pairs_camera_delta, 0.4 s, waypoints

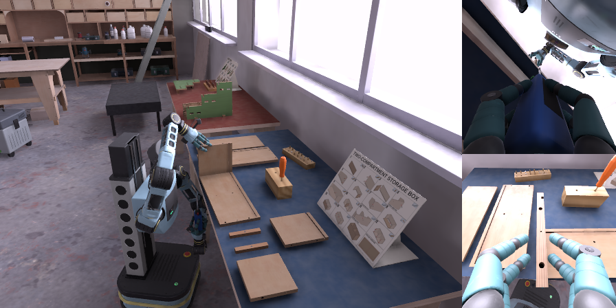R -127 -44 1723, 72 51 47, 28 41 -87, 30, tips 18 -23 130, 19 23 131, -19 22 131, -19 -22 131. L -183 358 1882, 2 -90 -43, -59 34 -73, 16, tips 20 15 128, 19 -17 129, -19 -16 130, -19 16 130. Base. Camera 1735, -1 -90 -43

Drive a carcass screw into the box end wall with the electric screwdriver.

R: position x=+25 y=+17 z=+16 rotation rx=+0.1 ry=+0.4 rz=+0.3 grip=+2 thumb thumb_x=+0 thumb_y=-1 thumb_z=+1 index index_x=+0 index_y=+2 index_z=+1 middle middle_x=+0 middle_y=+4 middle_z=+1 ring ring_x=+0 ring_y=-3 ring_z=+1 | L: position x=+0 y=-1 z=+0 rotation rx=+0.1 ry=+0.0 rz=-0.1 grip=-15 thumb thumb_x=-4 thumb_y=-35 thumb_z=-24 index index_x=+5 index_y=+51 index_z=-55 middle middle_x=+4 middle_y=+50 middle_z=-56 ring ring_x=+4 ring_y=-50 ring_z=-58 | base forward=+0 left=+0 turn_left=+0.0
